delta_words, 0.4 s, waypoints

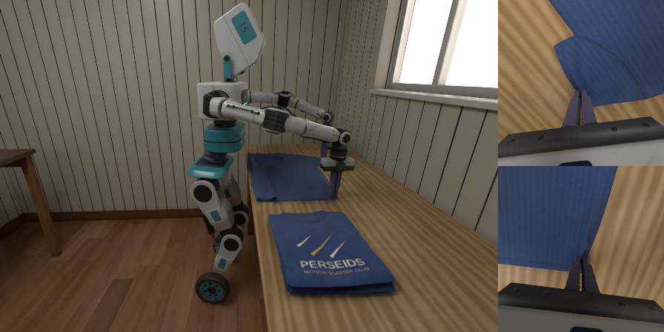R 374 492 971, 1 100 0, 100 -1 5, 5. L 471 492 1469, 0 100 0, -88 0 47, 5. Base. Camera 507, 0 35 94, 100 0 0

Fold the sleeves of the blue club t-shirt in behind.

R left 1 up 1 near 1 tipaway 0 open 1 L left 4 up 9 tipaway 2 tipright 1 open 1 B500500500
